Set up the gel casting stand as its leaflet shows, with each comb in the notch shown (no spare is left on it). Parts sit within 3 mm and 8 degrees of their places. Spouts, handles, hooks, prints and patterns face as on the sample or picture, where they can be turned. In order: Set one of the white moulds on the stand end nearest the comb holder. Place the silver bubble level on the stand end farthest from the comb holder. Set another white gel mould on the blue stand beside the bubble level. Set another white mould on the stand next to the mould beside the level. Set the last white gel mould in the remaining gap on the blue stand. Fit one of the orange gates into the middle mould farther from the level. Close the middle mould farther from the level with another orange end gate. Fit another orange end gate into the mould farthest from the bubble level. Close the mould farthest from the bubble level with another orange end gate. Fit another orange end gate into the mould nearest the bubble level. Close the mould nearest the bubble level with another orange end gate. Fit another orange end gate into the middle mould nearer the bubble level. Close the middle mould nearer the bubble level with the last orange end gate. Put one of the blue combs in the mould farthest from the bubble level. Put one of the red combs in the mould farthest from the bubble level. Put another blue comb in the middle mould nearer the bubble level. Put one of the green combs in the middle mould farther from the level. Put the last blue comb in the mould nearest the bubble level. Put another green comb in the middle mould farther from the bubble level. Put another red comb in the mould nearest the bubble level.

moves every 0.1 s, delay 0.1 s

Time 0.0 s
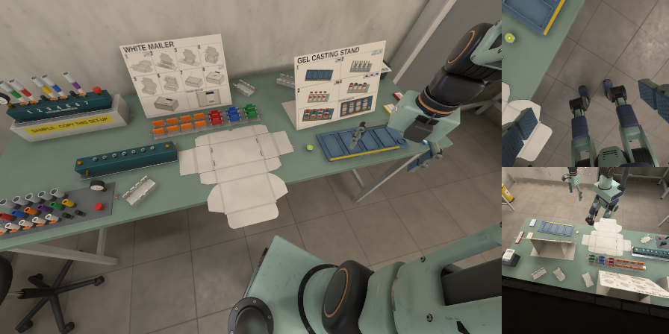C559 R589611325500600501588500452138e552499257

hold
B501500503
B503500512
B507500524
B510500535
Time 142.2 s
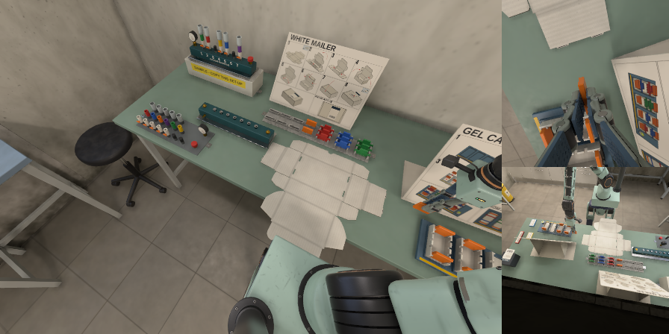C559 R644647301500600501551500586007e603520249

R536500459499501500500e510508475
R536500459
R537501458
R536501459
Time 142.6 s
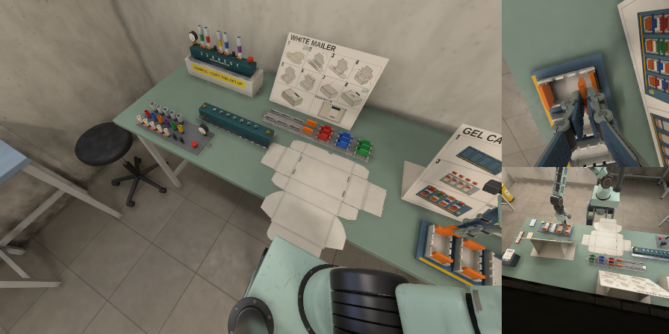C559 R662647281499600500552501586007e608525236

R536500460
R536500459
R536500458
R536500458
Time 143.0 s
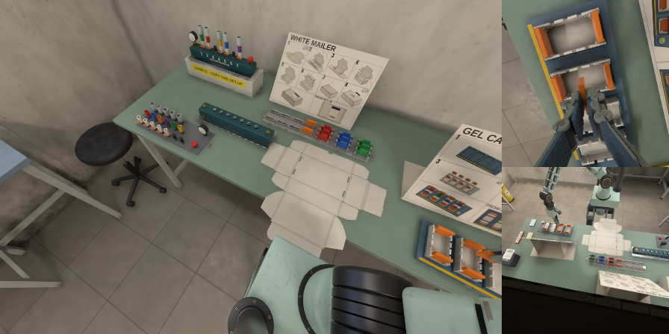C559 R677647263499600500552501586007e612531227

R537501459
R537502459500501499500
R537503459
R533506463
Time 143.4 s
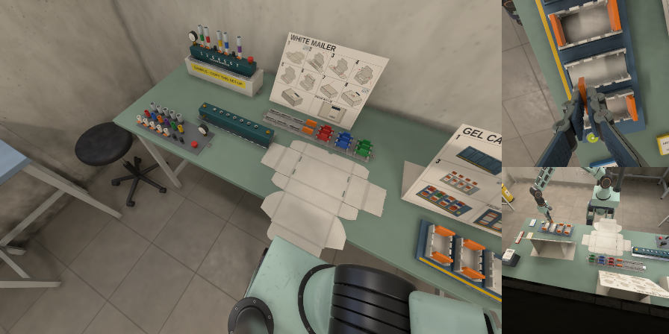C559 R691647246499600500553500585007e616538222

R523514474
R513519486
R505513495
hold
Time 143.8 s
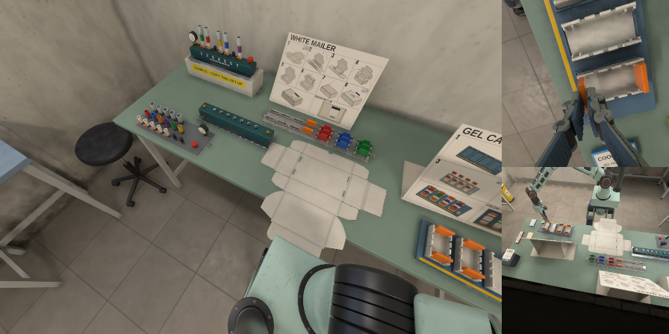C559 R700654236500600500553500585007e622549219

hold
hold
R500501500
hold
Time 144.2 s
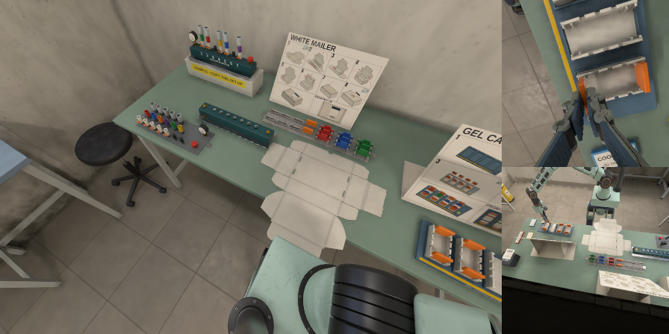C559 R700653236500600500553500585007e622548219

hold
hold
R501504501
R502508501
R501510500
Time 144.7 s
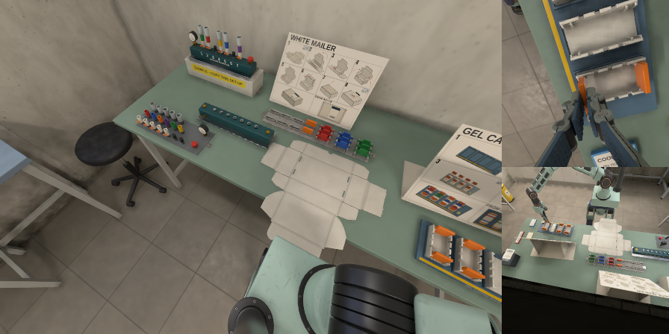C559 R701655236500600500553500585007e622550219

R500510500
R500511500
R500512501e502508496
R499513501e502508496
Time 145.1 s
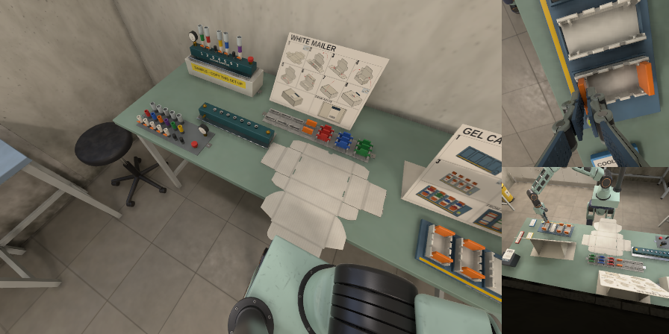C559 R701658236500600499553500585007e623552218

R499512500
R500509500
hold
hold
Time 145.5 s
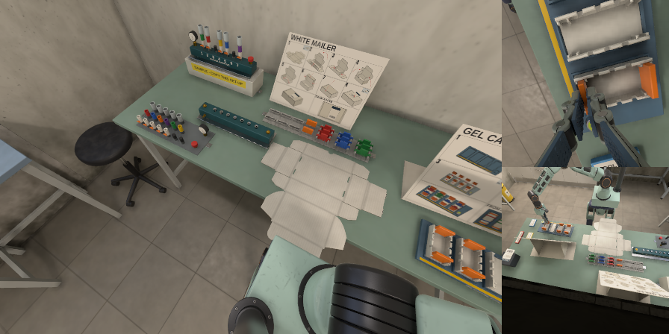C559 R701660236501600500553500585007e624553218

R500505501
R500503501501500501510
R500502500501500501509
R500502500
hold
R500498500
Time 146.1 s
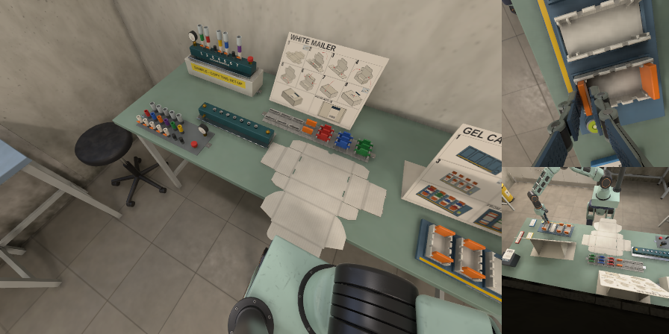C559 R701660236500600500553500585016e624553218

R500489500
R499478502500500500508
R492471509
R484472518
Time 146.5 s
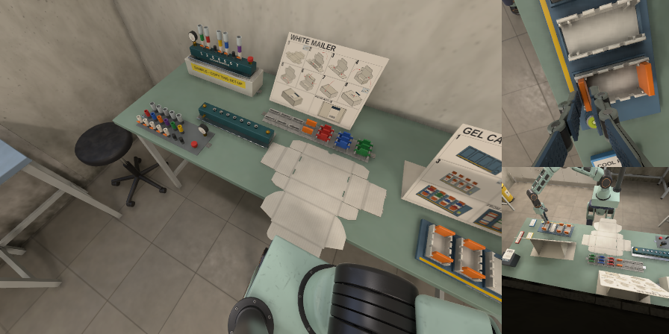C559 R700656236500600500553500585018e622551218

R475482529
R469493537
R466499541
R465499540
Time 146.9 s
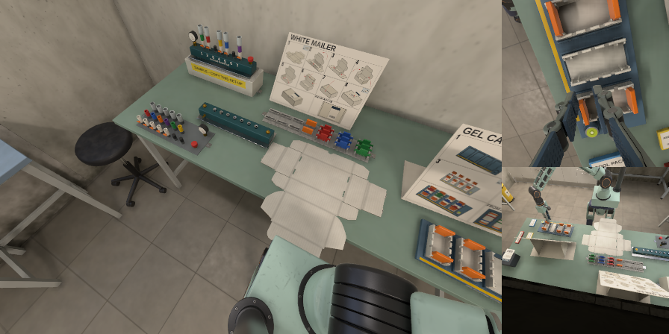C559 R689648251500600500553500585024e615536223

R465499540
R465500540
R465500541
R465500540e492488517
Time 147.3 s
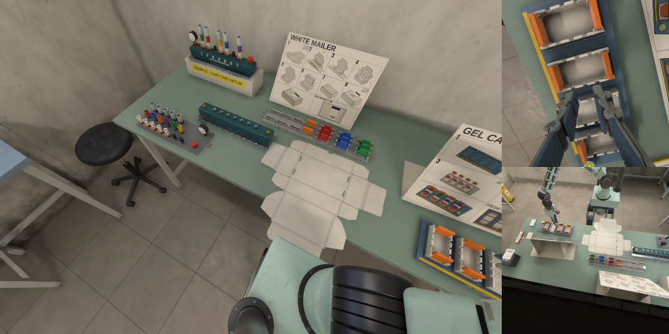C559 R675648266500600500553500585024e612530229

R465499541e493489517
R467500540500499500500
R466500540
R466500540
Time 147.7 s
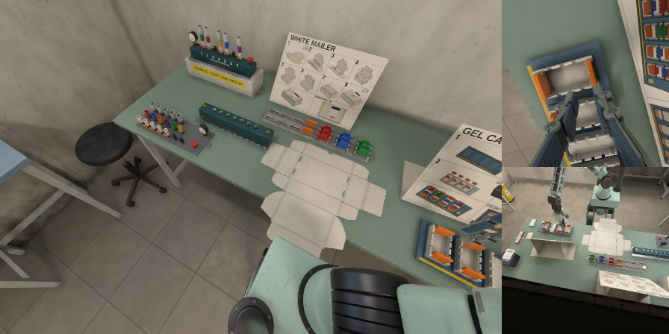C559 R660648285500600500552500585024e608525238

R466499541
R466500541
R467500540
R467500541
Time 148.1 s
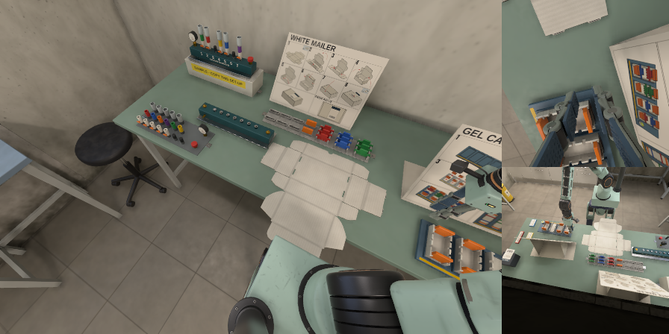C559 R645648302501600500552500585024e605521249

R467500542
R468500542
R469500542
R469500543500499500500e497507526
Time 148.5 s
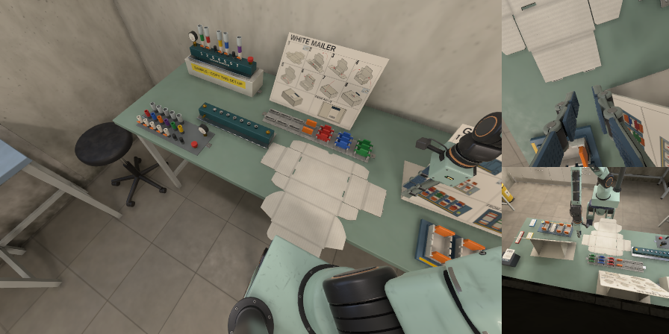C559 R629648323500600500552500586024e601521264

R470500543
R471500544
R471500545
R470500545
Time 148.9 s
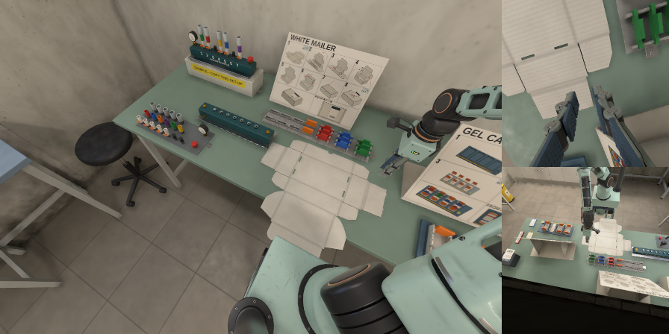C559 R616647343500600500551500586024e599525277

R471500544
R471500545
R471501545
R471500545500499500500
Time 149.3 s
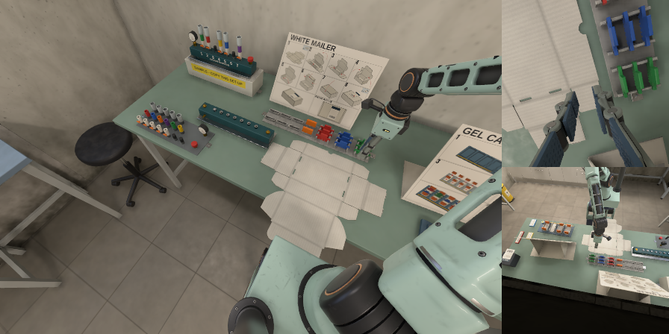C559 R605647360500600500551500586024e596530287

R472500544
R471500545
R471501545
R471500545
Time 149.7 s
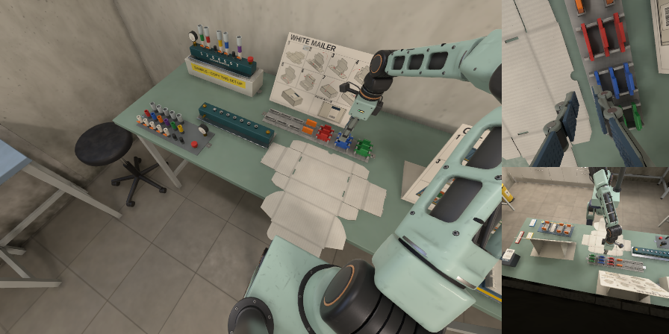C559 R590647382500600499551501586024e588541306

R471500545501499499500
R471501545
R472508543
R476514539
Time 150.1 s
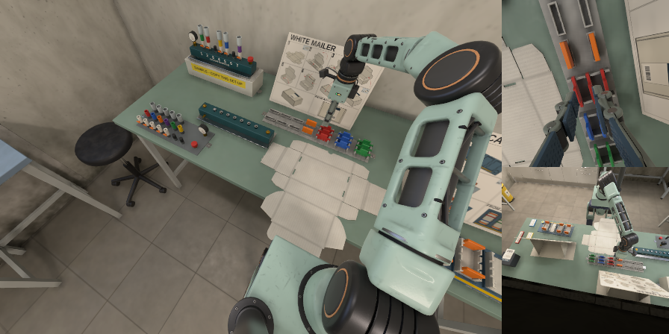C559 R579647399500600499550501587024e579551316

R484520526
R493522512
R499513504
R501504501
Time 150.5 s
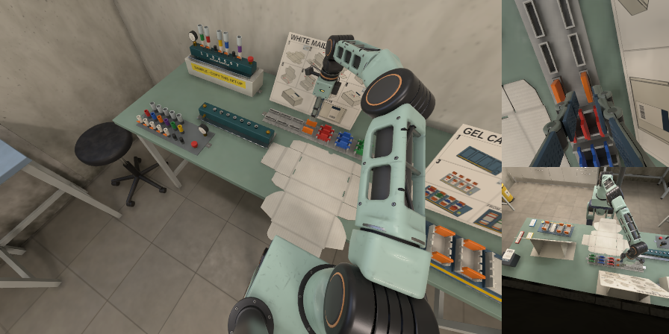C559 R571656410500600499550501587024e570567326

hold
hold
hold
hold
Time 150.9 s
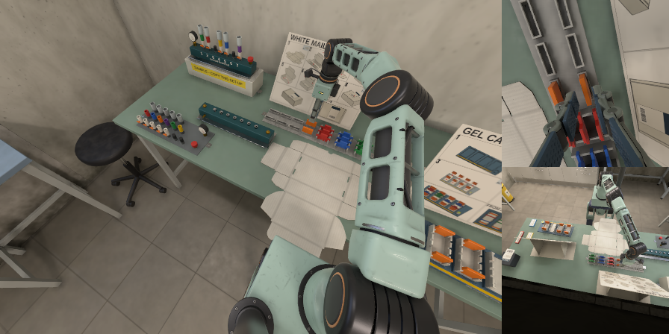C559 R572656411500600500550500586024e570567326

R500499500
R500498501
hold
R499500500
hold
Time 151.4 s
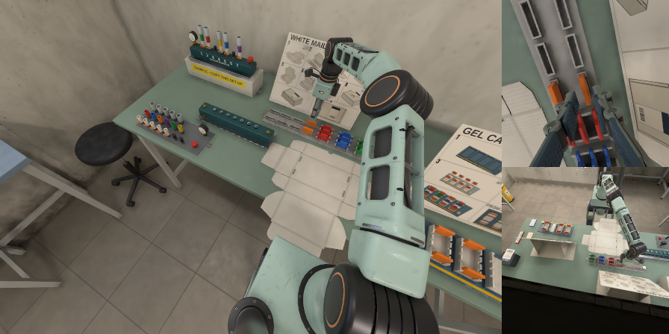C559 R572656411500600500550500586024e570567326

hold
R500505500
R500511499500499500500
R500516499
R500516500
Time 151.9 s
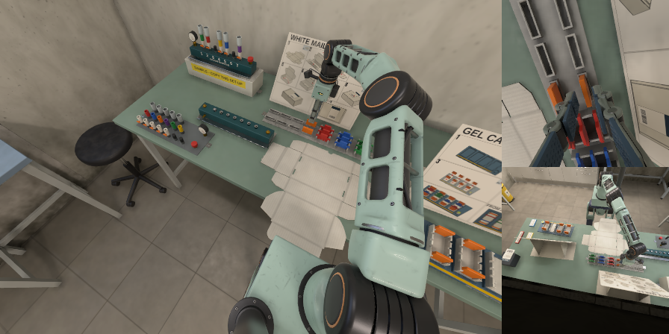C559 R571658411500600500550500587024e570567326

R500511500
R500504500
hold
R500500500500500500476
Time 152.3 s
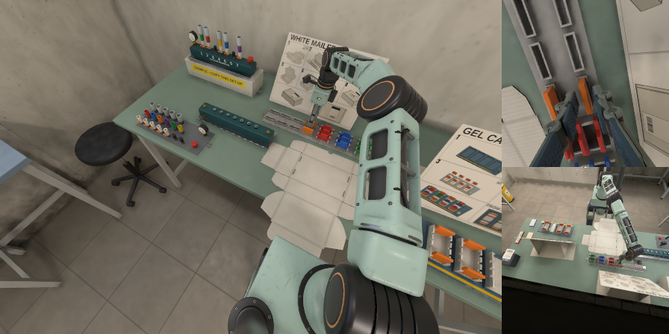C559 R572663411500600500549500587024e570570326

hold
hold
hold
hold
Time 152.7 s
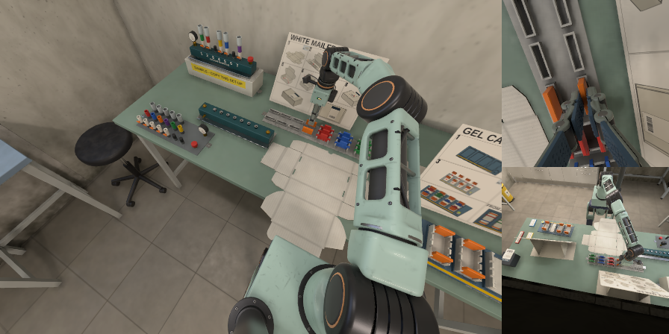C559 R572663411500600500549500587007e570570326

hold
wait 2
R500488500
R501475498
R507465490e514472487
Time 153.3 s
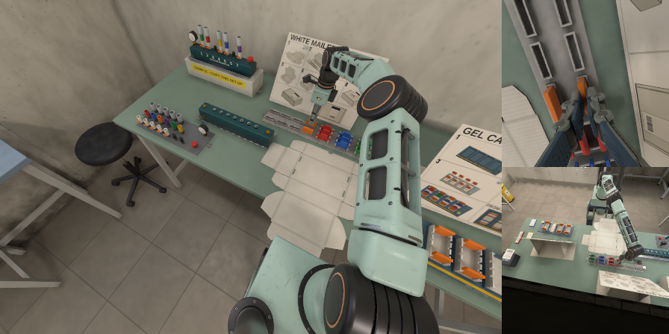C559 R571661411500600500549500587007e570569326

R515463479e522462480
R525474467500501501500
R530489458
R532498456
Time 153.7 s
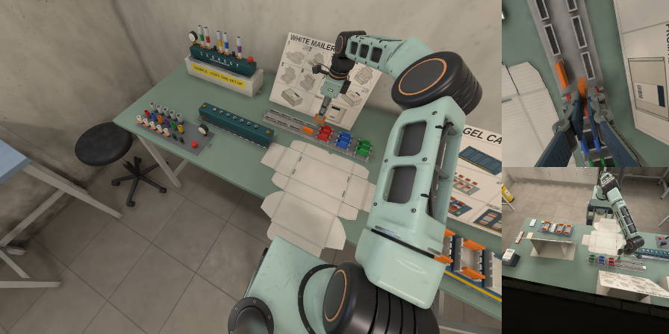C559 R578647402500600501550499587007e579553318

R533499454
R531500455
R531500455
R532500454
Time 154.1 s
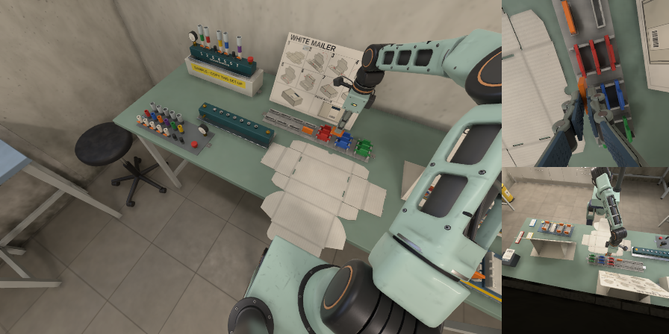C559 R593647380500600501550499587007e592537299

R531499455
R532500454499501500500
R532500455e515487467
R532500456
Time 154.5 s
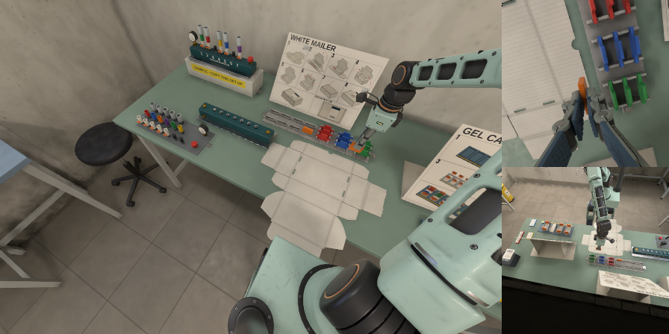C559 R605647362500600501550499586007e596530288

R532500455
R532499456
R533500456
R533500457500501501500
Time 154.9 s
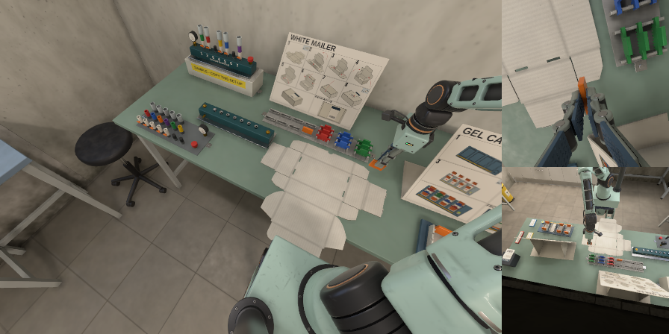C559 R620647342500600500550499586007e601525274

R535500457
R536500457
R536500459
R537500460
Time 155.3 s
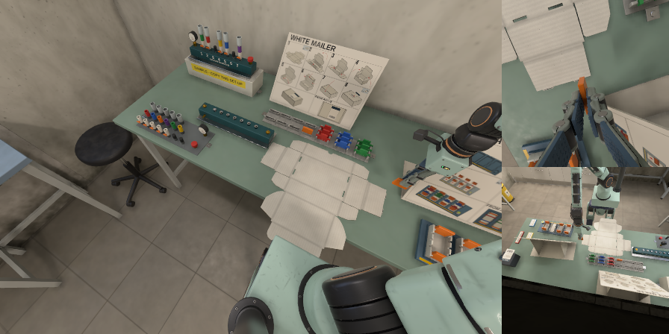C559 R637647321499600501551500586007e605524258

R539500460
R540501462
R541501462e512510476
R541500463
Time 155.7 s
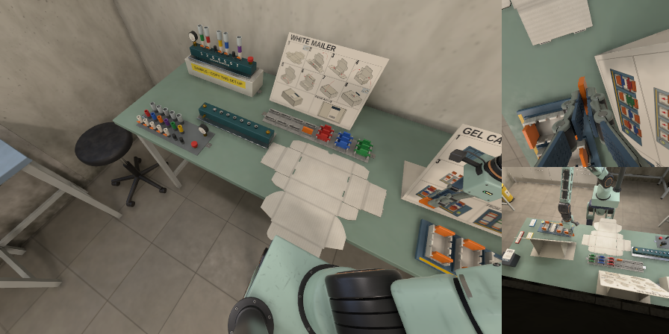C559 R654647304499600500551500586007e610527247

R541500464
R542500463
R542501463
R542501463
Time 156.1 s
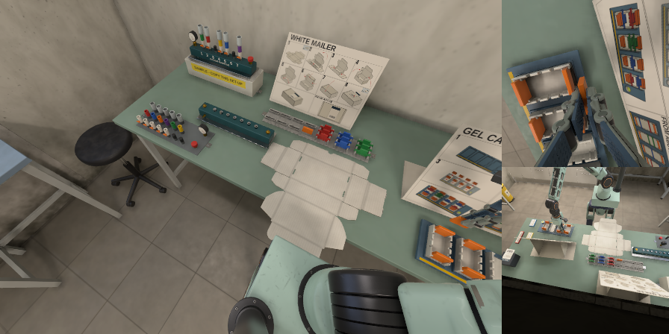C559 R672647288499600500551500586007e615532239

R541501464500501499500
R540503465
R538506467
R528514476
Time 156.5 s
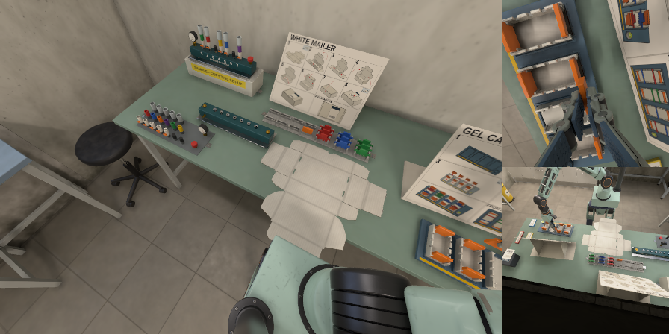C559 R687647274499600501552500585007e620539234

R515519487
R505513496499500499500
hold
hold
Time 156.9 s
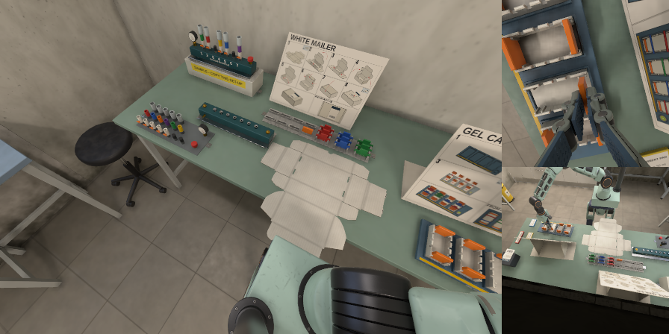C559 R695654266500600500552500585007e624547233

R500500500
R500501500
R499504501
R499507501
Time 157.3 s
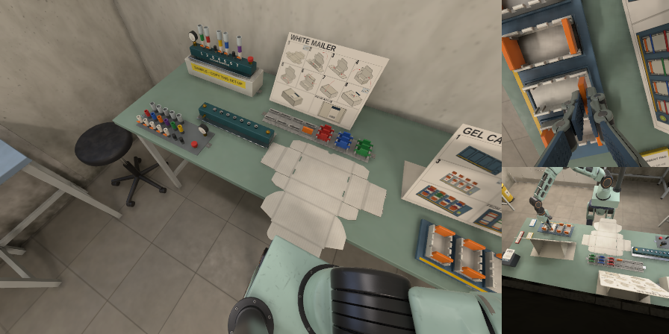C559 R696654266500600500552500585007e624547233

R499509501
R500508500
R500510500
R500512500
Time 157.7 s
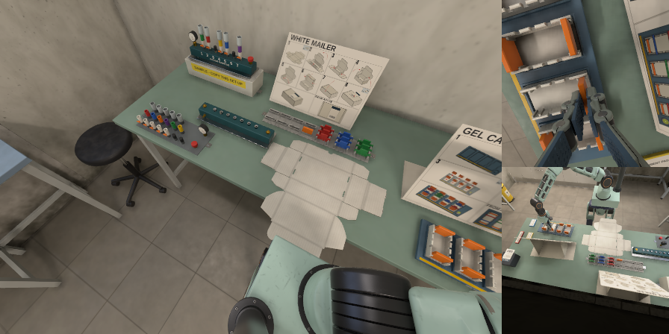C559 R696656266500600500552500585007e625548233

R500512500
R500511500
R500508500
hold
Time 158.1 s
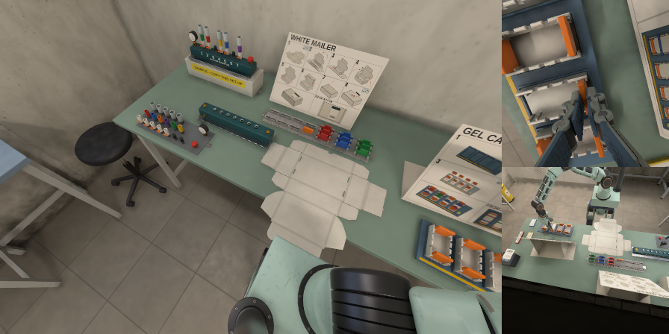C559 R696660266500600500552500585007e625549233

hold
R500504500
R500503500500500501510
R500502500500500501509
Re501503496
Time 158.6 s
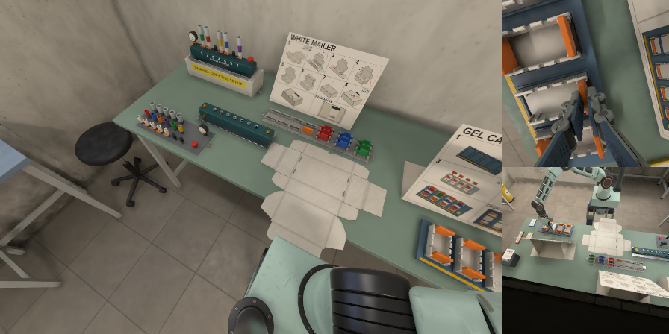C559 R695660266499600500552501585016e625550234

R500499500
R500498500
R500489501
R498478501501500500508
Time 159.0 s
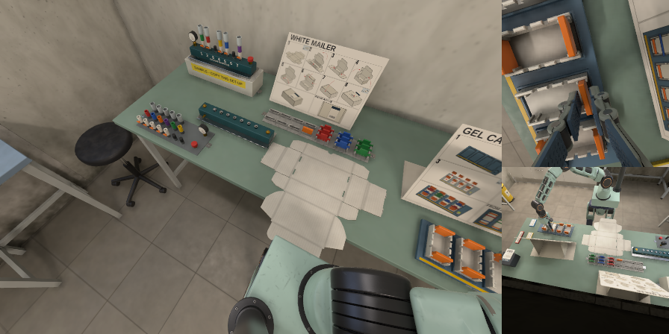C559 R695659267500600500552500585016e625549233

R490471507
R480472515500500500500
R469481525
R460493530
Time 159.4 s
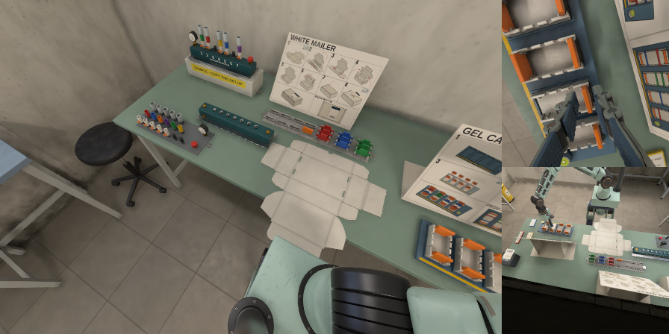C559 R687648273500600500552500585024e619539234

R457499533
R456500534
R457500533
R457500533
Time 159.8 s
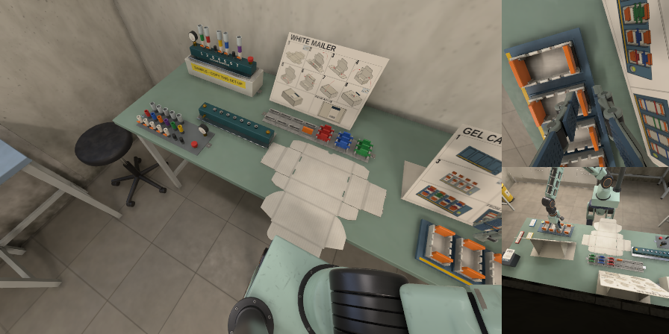C559 R668648288500600500552500585024e612529240

R458499533e489488515
R457499535e489489516
R458500534500499500500e489490519
R458500534
